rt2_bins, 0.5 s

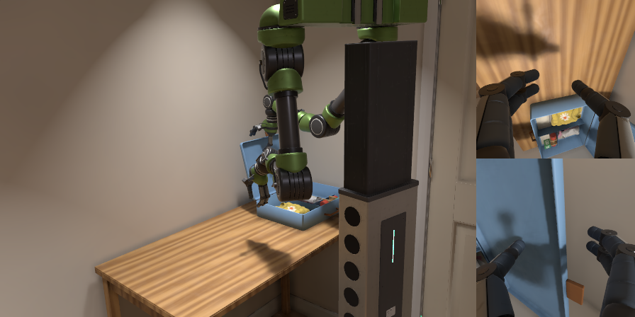R 770 -180 351, 69 13 -72, 71 13 70, 90, tips 0 -54 146, 12 53 147, -12 53 147. L 405 113 201, 27 -4 -96, 96 6 27, 47, tips 0 32 146, 12 -31 147, -12 -31 147. Base. Camera -939 1065 782, 81 -53 -24, -56 -83 -5

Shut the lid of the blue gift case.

0 126 128 107 126 134 128 73 128 128 128 128 128 128 128 128 128 128 128 128 128 128 128 161 128 128 128 128 128 128 128 128 128 128 128 128
